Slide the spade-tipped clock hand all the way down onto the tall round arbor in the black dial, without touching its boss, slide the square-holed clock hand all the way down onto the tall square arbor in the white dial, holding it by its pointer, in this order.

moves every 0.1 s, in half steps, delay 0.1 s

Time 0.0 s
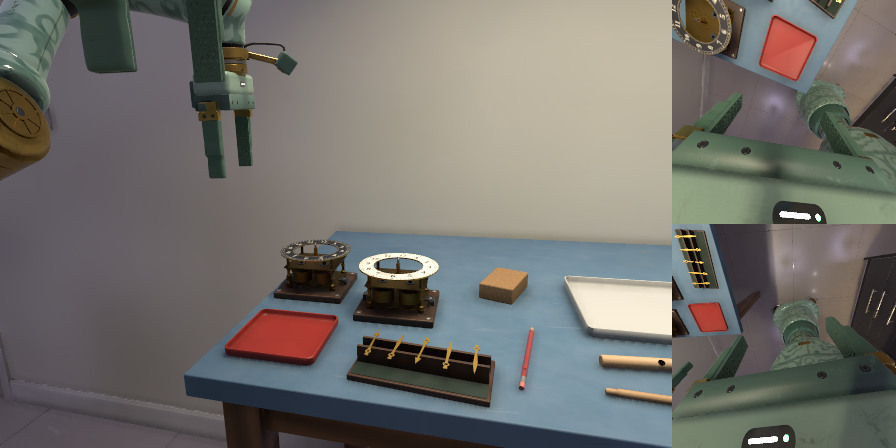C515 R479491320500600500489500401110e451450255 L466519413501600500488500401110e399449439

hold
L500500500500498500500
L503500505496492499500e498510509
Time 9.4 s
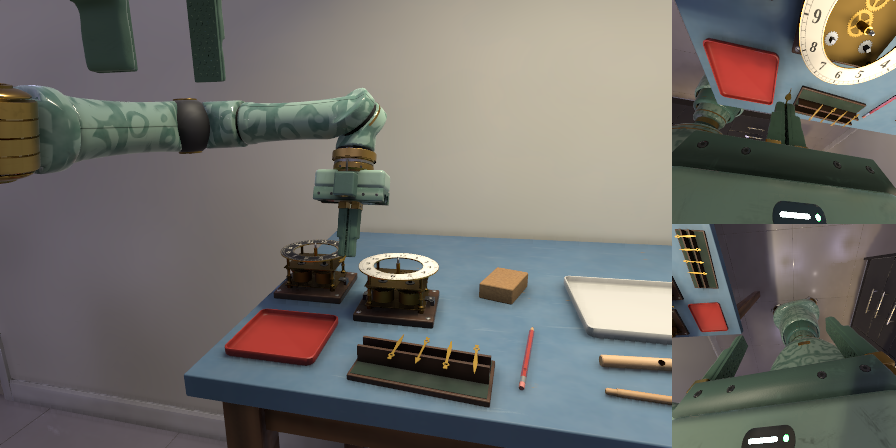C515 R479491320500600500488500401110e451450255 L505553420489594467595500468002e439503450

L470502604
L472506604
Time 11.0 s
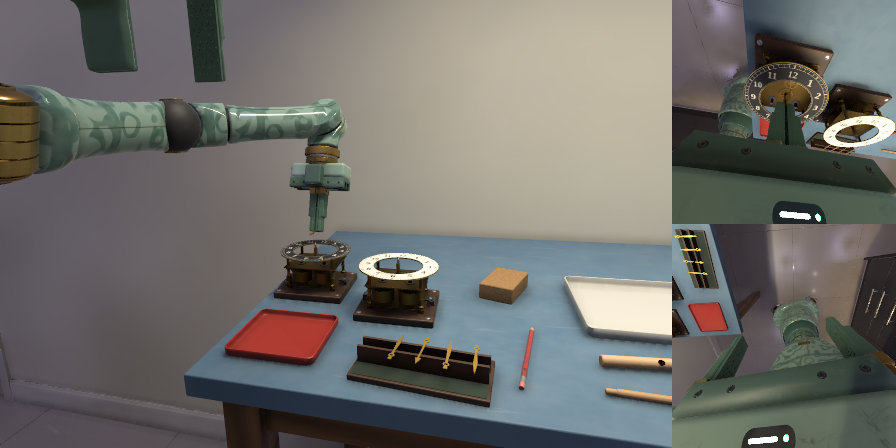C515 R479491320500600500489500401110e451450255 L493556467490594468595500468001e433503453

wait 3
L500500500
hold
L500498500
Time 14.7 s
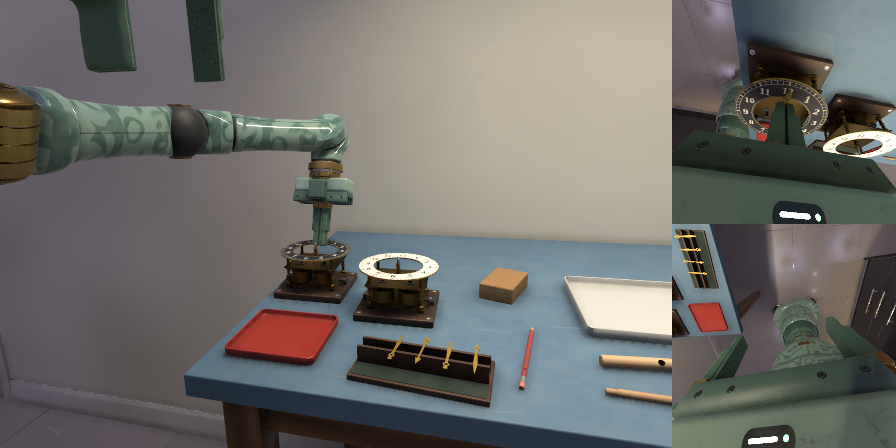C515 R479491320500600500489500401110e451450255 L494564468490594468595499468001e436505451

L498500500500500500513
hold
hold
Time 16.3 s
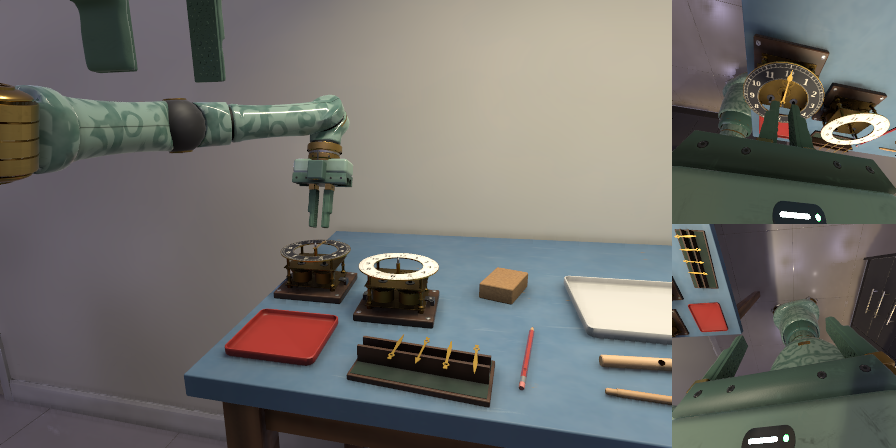C515 R479491320500600500489500401110e451450255 L494554468490594468595500468014e435503452

L520498457
L529498439
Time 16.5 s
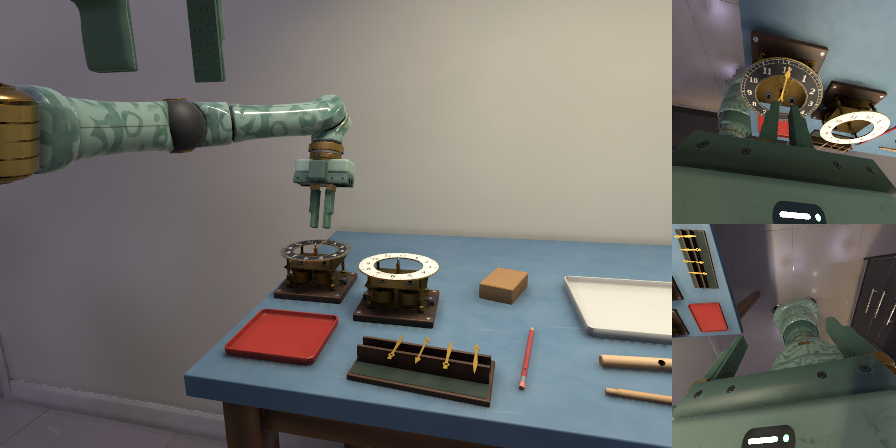C515 R479491320500600500488500401110e451450255 L496554464490594468595500468014e435503452

L538498423
L543496412500500500503e523498491
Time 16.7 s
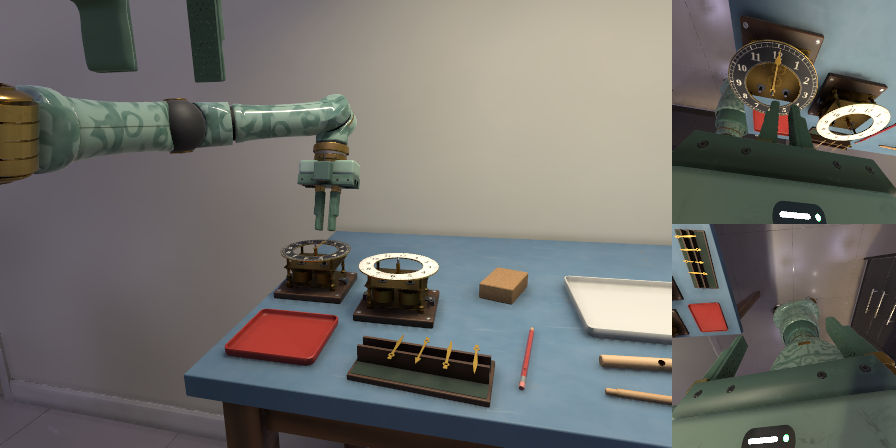C515 R479491320500600500488500401110e451450255 L498554459490594468595500468014e436503452

L547496407e532496487
L547496407500502500500
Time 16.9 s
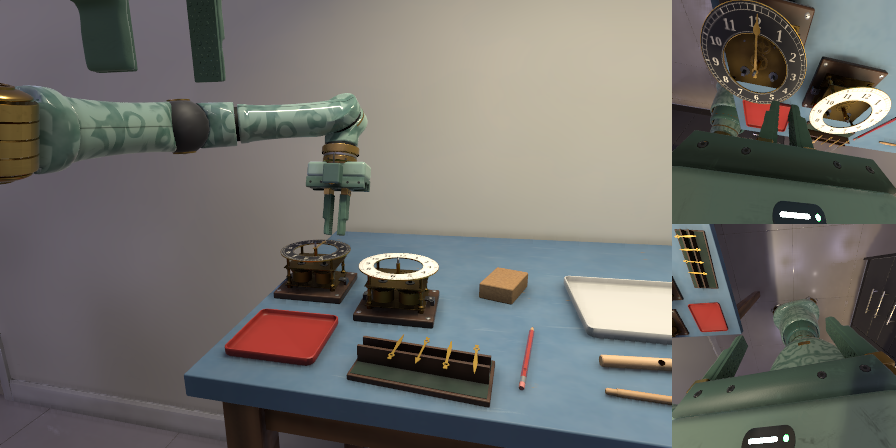C515 R479491320500600500488500401110e451450255 L503554450489594468595500468017e438503451

L545496407
L545496407
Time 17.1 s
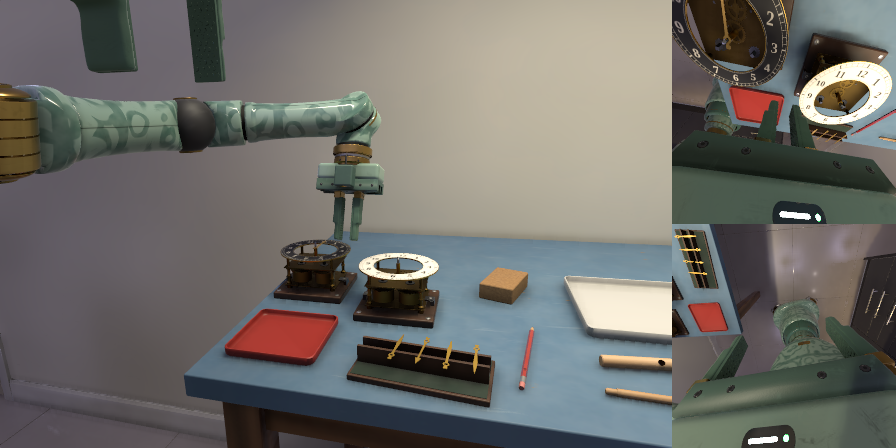C515 R479491320500600500489500401110e451450255 L508554440489594469594500467017e442502449

L547496407
L547496407
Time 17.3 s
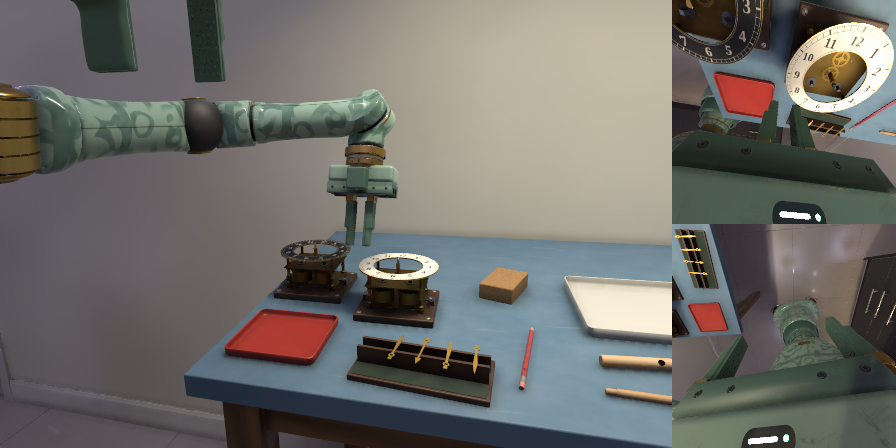C515 R479491320500600500489500401110e451450255 L513553431489594469594500467017e446503447

L546496405
L545498407500502500503
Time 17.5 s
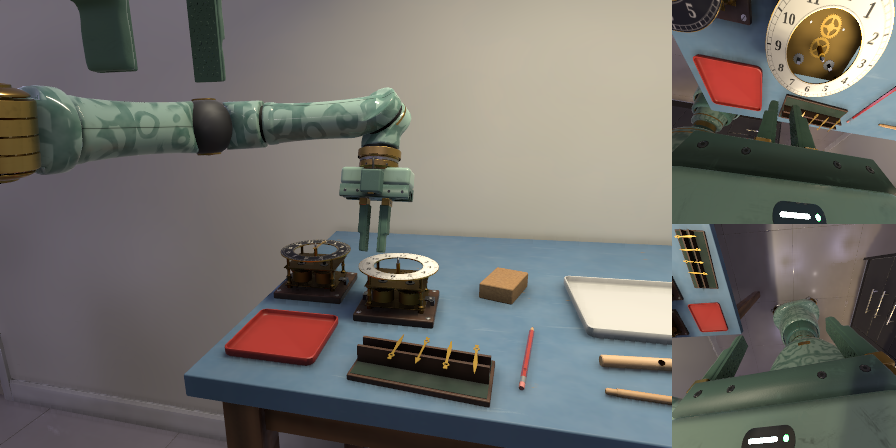C515 R479491320500600500488500401110e451450255 L519553418489594468594500467017e454503441

L545496407
L545496407
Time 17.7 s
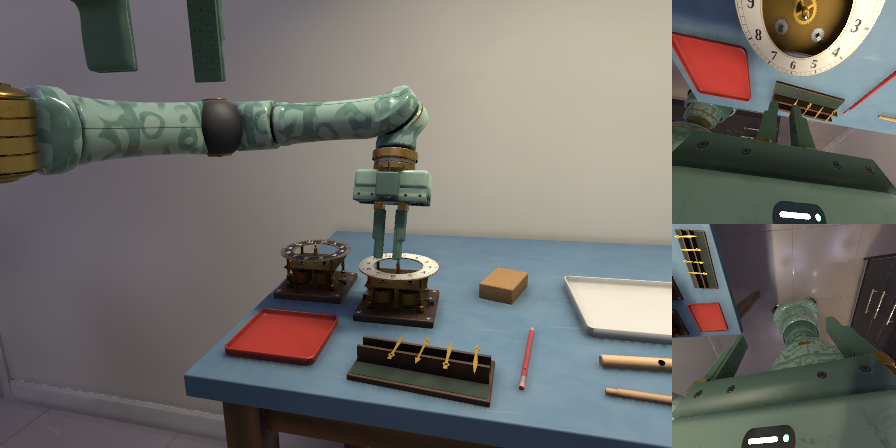C515 R479491320500600500488500401110e451450255 L523553411489594468594500466021e457504439

L543502410
L540512416
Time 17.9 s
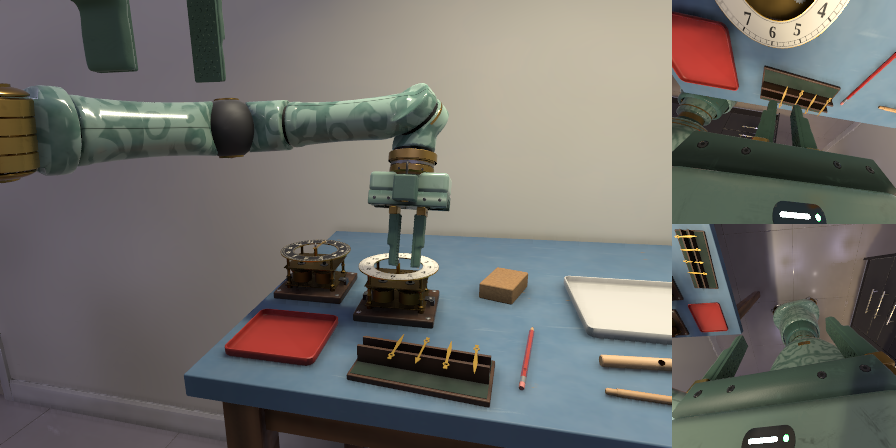C515 R479491320500600500489500401110e451450255 L527553401488594468594500466020e462504433

L534530428
L527548442
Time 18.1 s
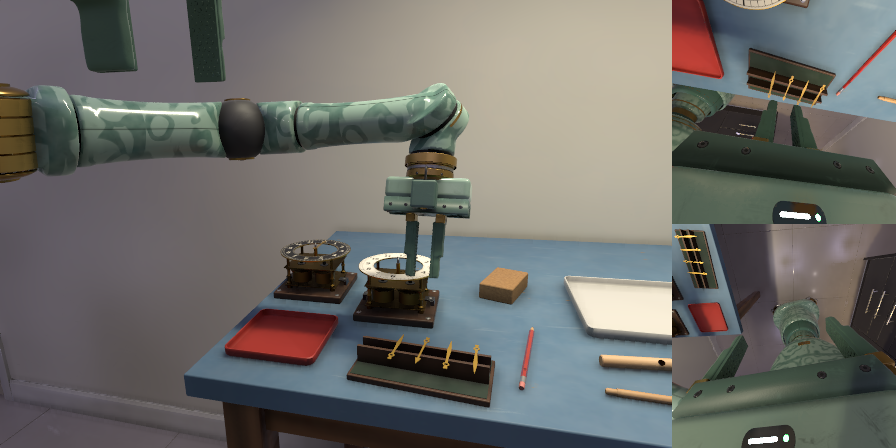C515 R479491320500600500488500401110e451450255 L532554392488594468594500466020e468504427

L520562459
L513566473
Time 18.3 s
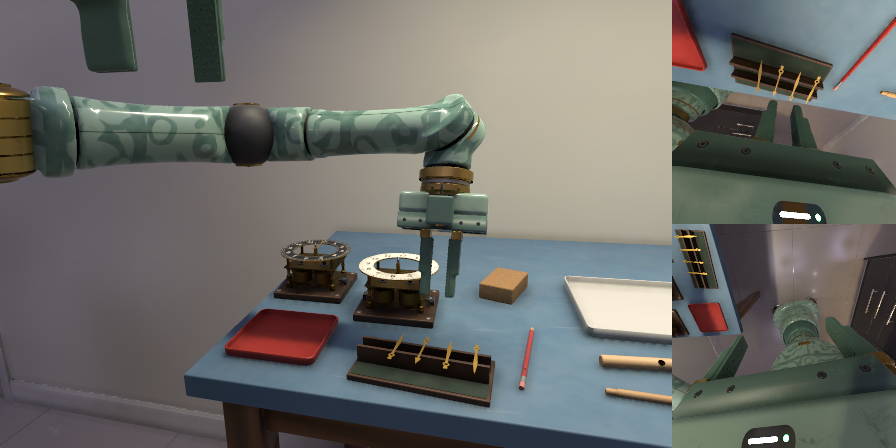C515 R479491320500600500488500401110e451450255 L535558385488594468594500466020e471507422

L507552482
L504532491
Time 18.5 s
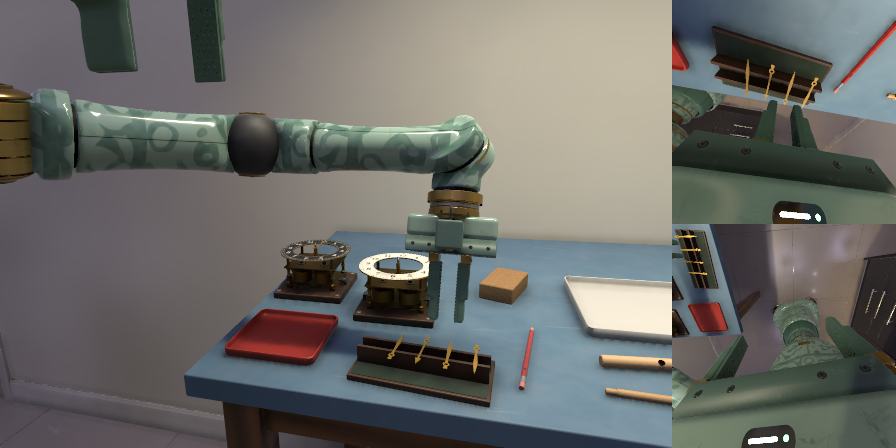C515 R479491320500600500489500401110e451450255 L537566382488594468594500466020e473510418

L501514496
L500504500
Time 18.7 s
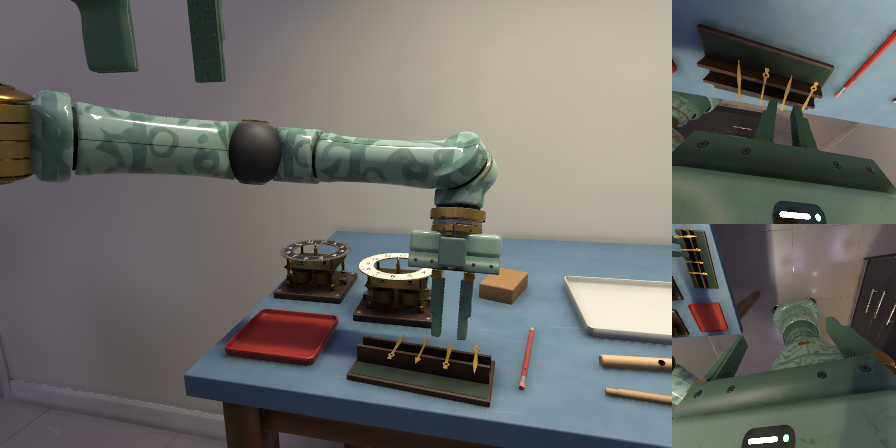C515 R479491320500600500489500401110e451450255 L537569381488594468594500466020e473512417

hold
hold
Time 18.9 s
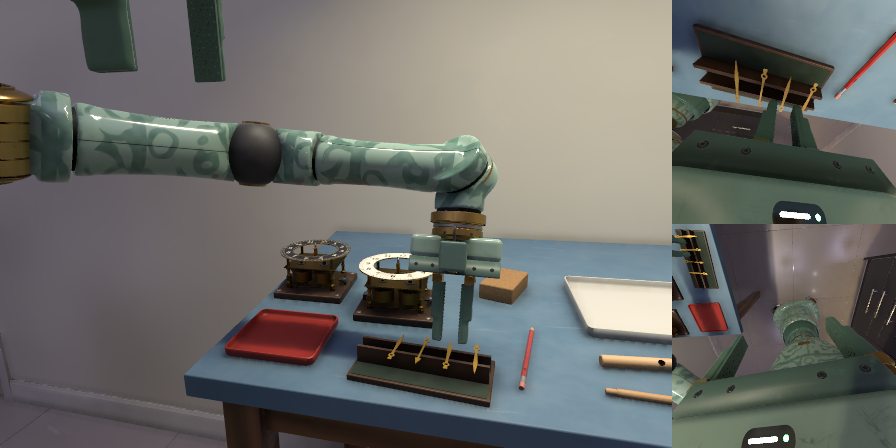C515 R479491320500600500489500401110e451450255 L537570381489594468594500466020e473512417

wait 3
L498504500
L498510500
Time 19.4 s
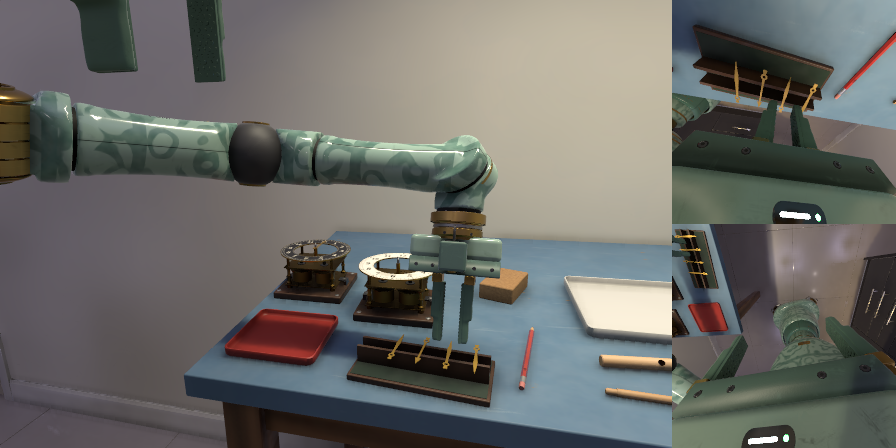C515 R479491320500600500488500401110e451450255 L537570381489594468594500466020e473512417

L498514500500502500500
L498516498
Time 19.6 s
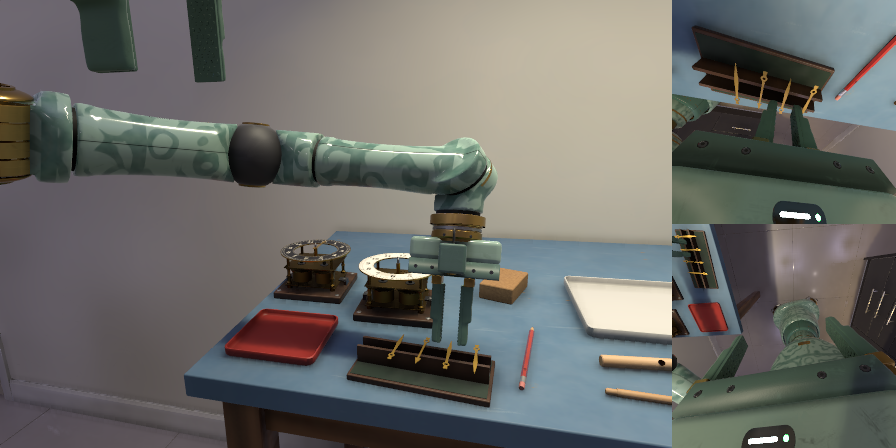C515 R479491320500600500488500401110e451450255 L537572381489594468594500466020e473513416

L498516498
L498514500
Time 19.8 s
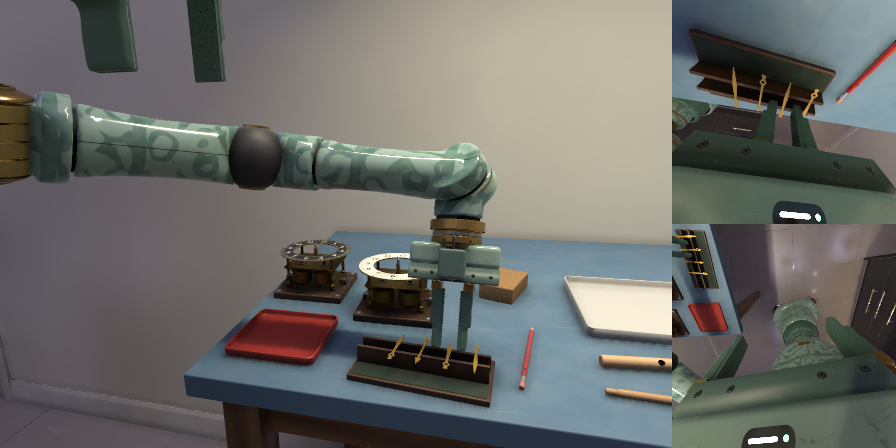C515 R479491320500600500488500401110e451450255 L537573381488594468594500465020e473514416

L498510500
L500506500
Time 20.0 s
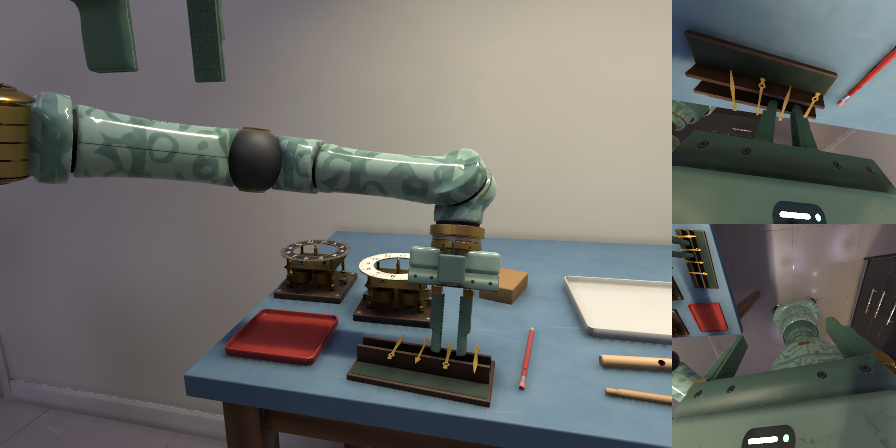C515 R479491320500600500488500401110e451450255 L537575381488594468594500465020e473514416

L500502500
hold
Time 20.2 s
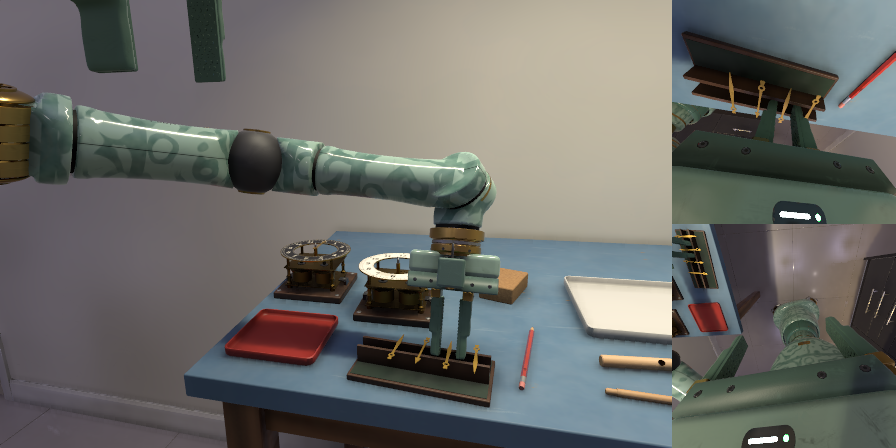C515 R479491320500600500489500401110e451450255 L537576381488594468594500465020e473515416

L498500500500500500497
hold
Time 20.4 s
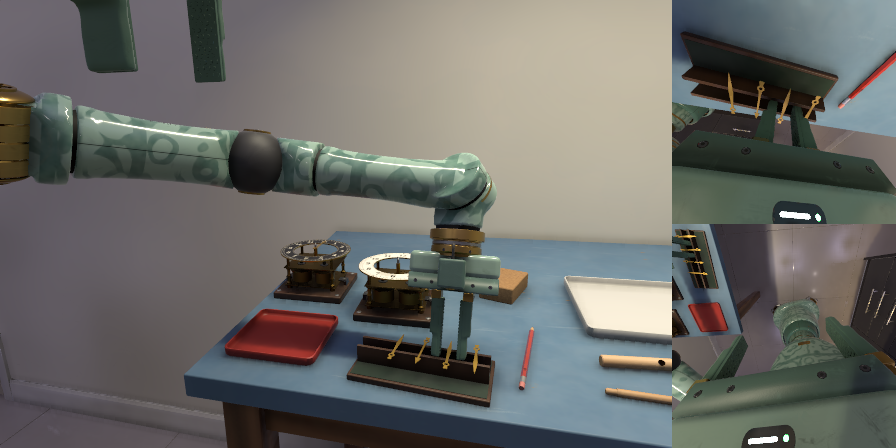C515 R479491320500600500488500401110e451450255 L537576381489594468594500465019e473515416

L500498500500500500497
hold
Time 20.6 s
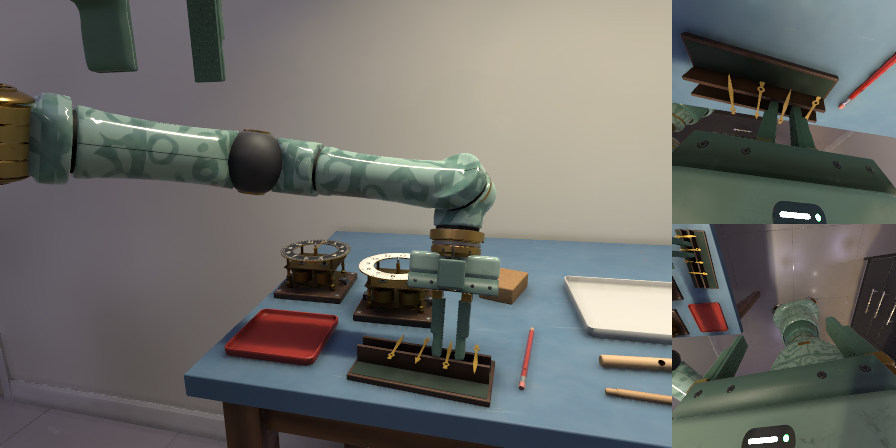C515 R479491320500600500489500401110e451450255 L537576381488594468594500465017e473515416

L498498498500500500497
hold
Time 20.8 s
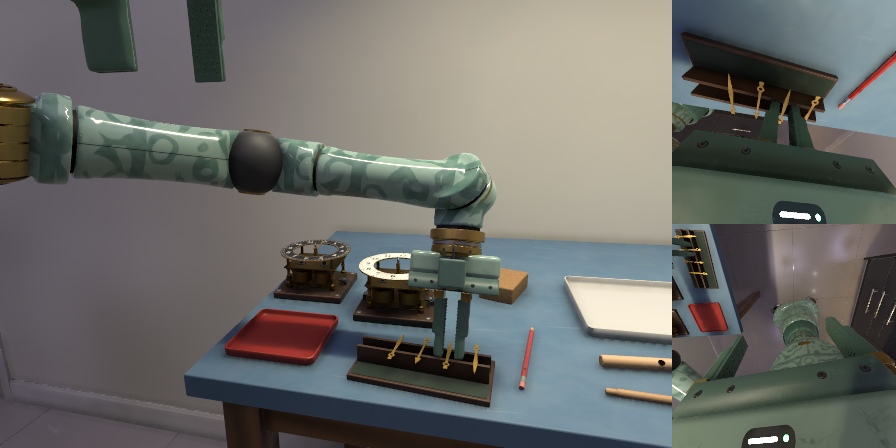C515 R479491320500600500488500401110e451450255 L537576381488594468594500465014e473515415

L498500500500500500497
hold
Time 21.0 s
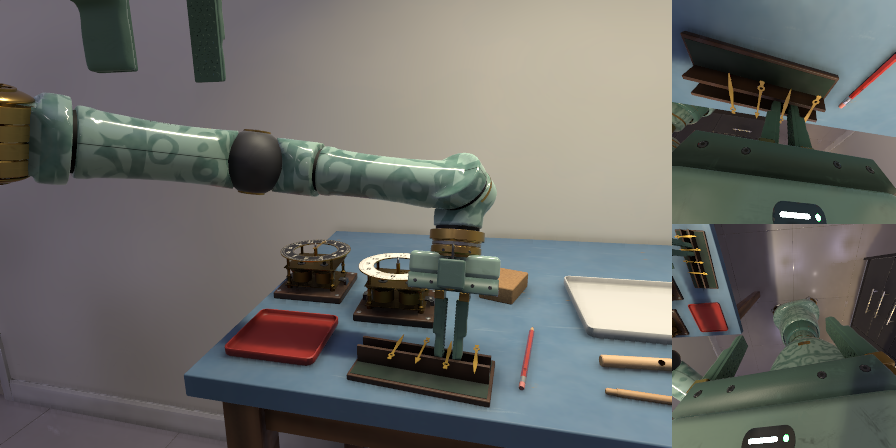C515 R479491320500600500489500401110e451450255 L537576381488594468594500465007e473515416

L500498500500500500497
hold
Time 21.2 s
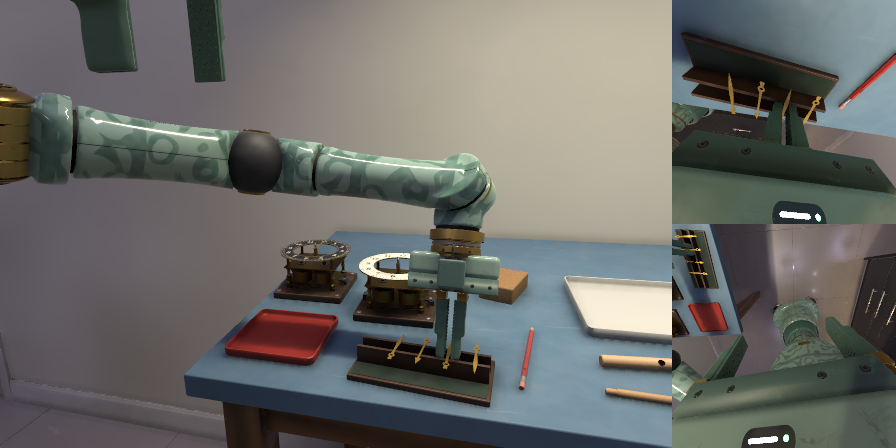C515 R479491320500600500489500401110e451450255 L537576381488594468594500465007e473515416

hold
hold
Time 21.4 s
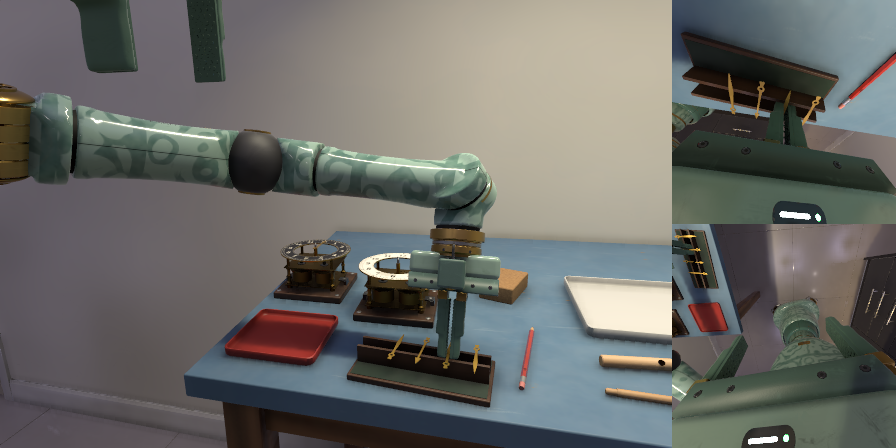C515 R479491320500600500489500401110e451450255 L537576381488594468594500465004e473515415

L498496500
L498490500500500500507
L498476502500502500500
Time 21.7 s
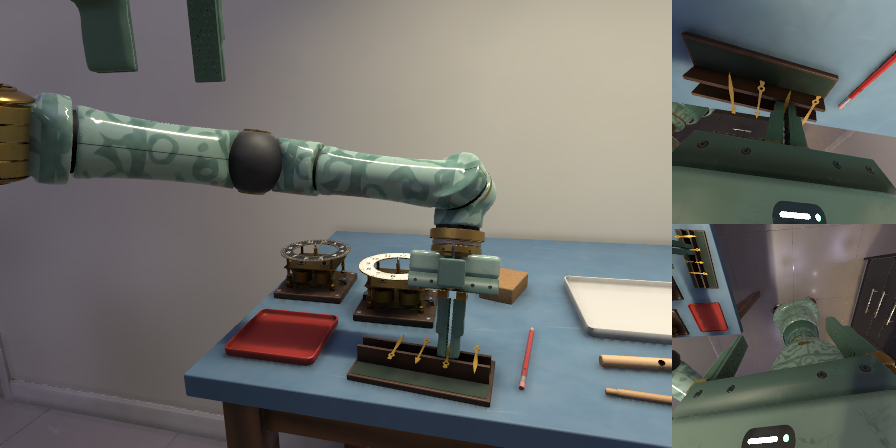C515 R479491320500600500489500401110e451450255 L537575381488594468594500465004e473515416

L499462504500508500500
L496444511500516500500
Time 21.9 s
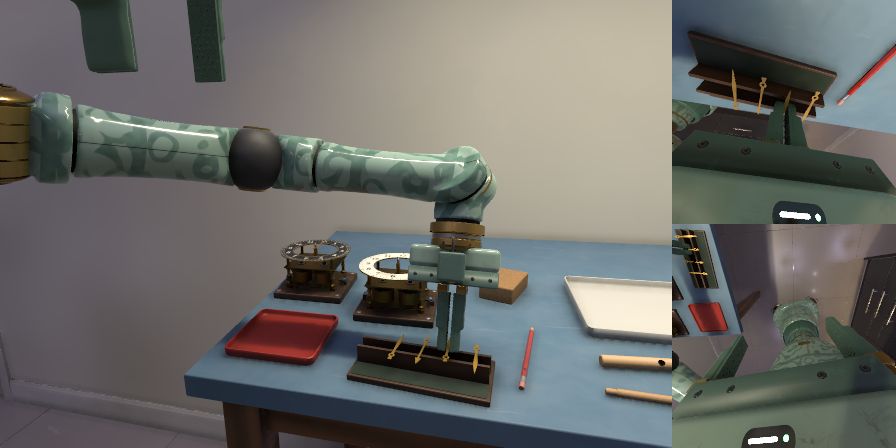C515 R479491320500600500488500401110e451450255 L537572381488594468593500464004e473514416

L495430517502526500500
L492426530504538497500
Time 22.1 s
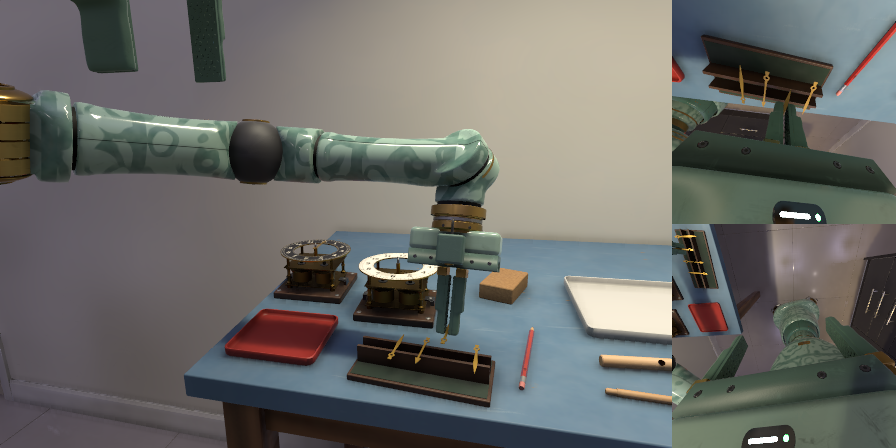C515 R479491320500600500488500401110e451450255 L537564383486594470589500455004e474510417

L489432545505550497500
L486448560509560492500
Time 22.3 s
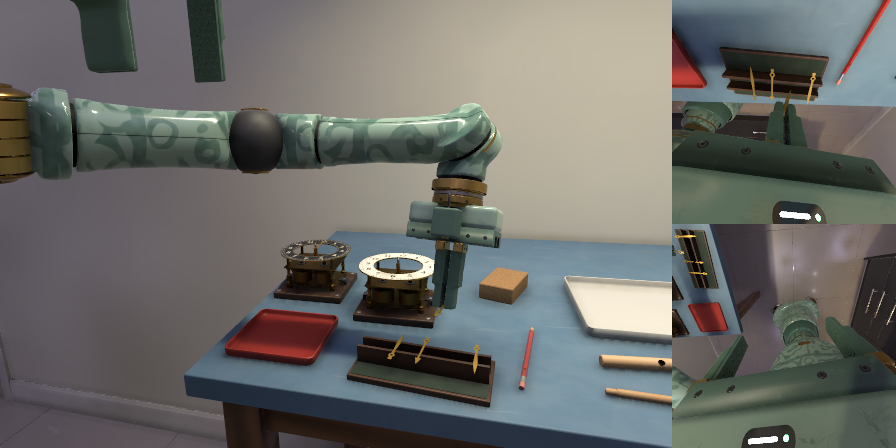C515 R479491320500600500488500401110e451450255 L536557388482595475580499440004e474506417

L484464571512566489500
L482474575511570485500
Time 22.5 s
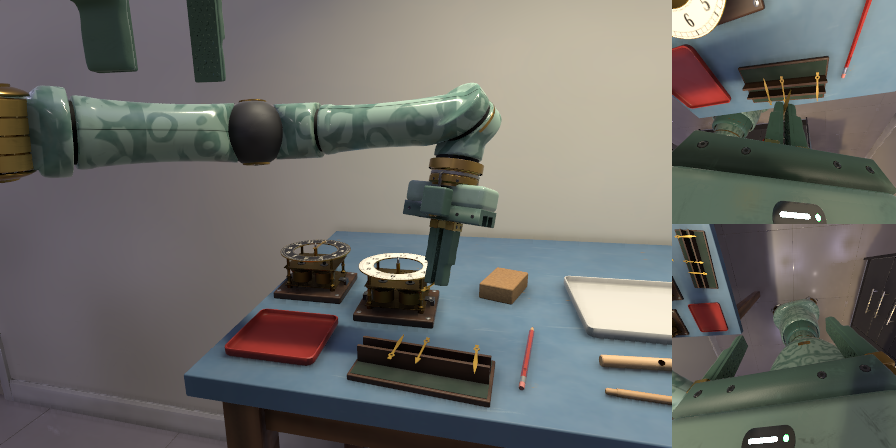C515 R479491320500600500489500401110e451450255 L534553395482597483564499423004e473504419

L482482573509574486500e479492537
L484490564506574491500e480496531
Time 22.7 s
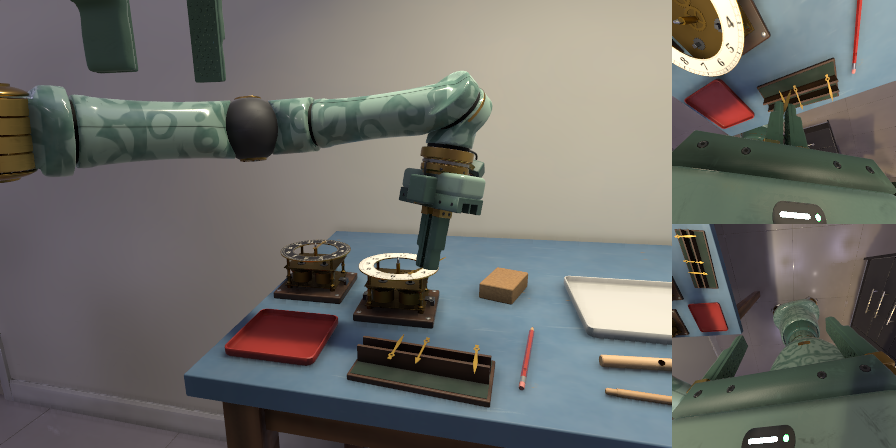C515 R479491320500600500489500401110e451450255 L533551401483598490548499412004e472504421

L486496554501574496500
L490500541500576500500
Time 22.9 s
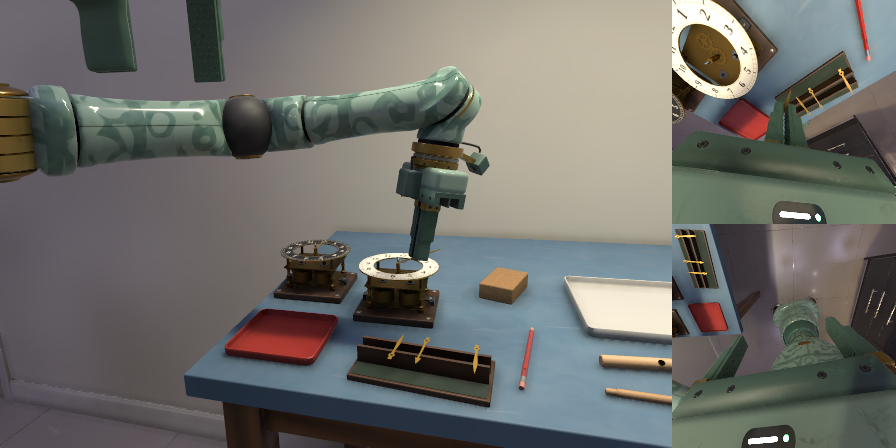C515 R479491320500600500488500401110e451450255 L531551407484599496522500402004e470503424

L492504532501576504500
L493506528501576506500
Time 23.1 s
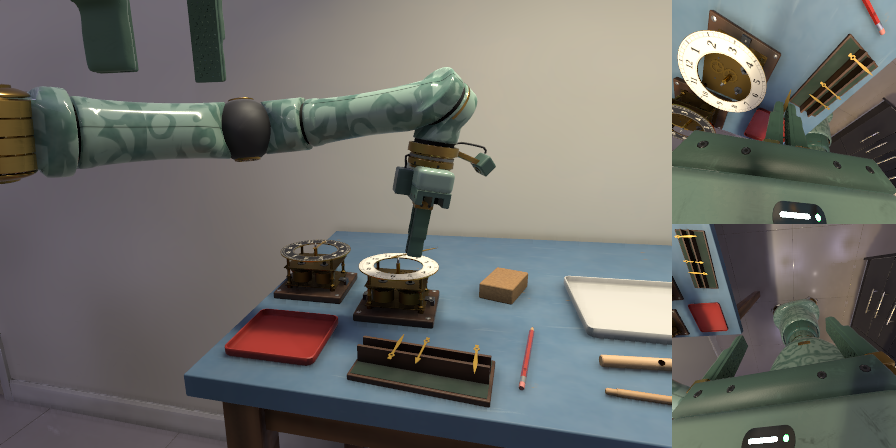C515 R479491320500600500488500401110e451450255 L530551412483599502487500401004e469505425

L493508526502576508500
L493508526502576508500
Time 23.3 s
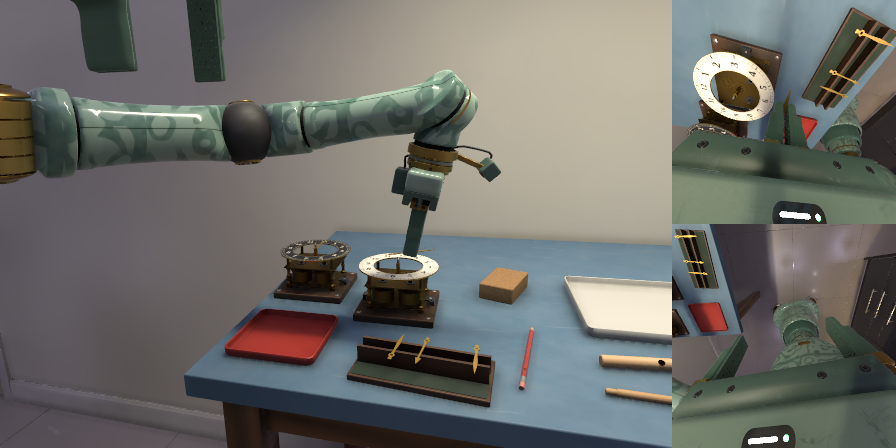C515 R479491320500600500489500401110e451450255 L530552415482598508460500408004e469506425

L493506526504576507500
L493506528505576505500
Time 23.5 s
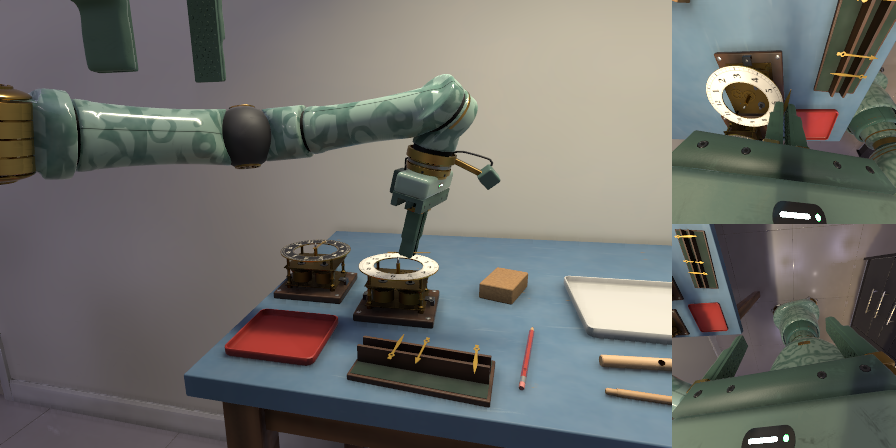C515 R479491320500600500489500401110e451450255 L529553417482598512442499418004e469507425

L493506528505576505500
L493508528505574505500
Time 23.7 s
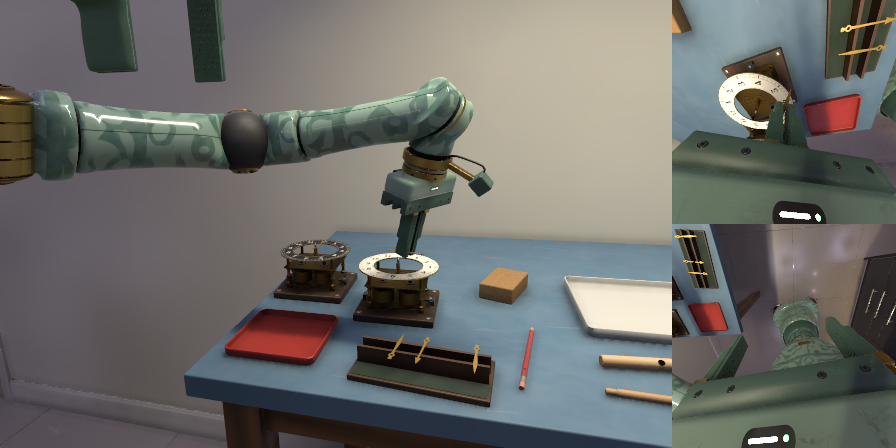C515 R479491320500600500489500401110e451450255 L529553420484597519422500437004e468509426

L493508526507574503500
L491508526507576503500
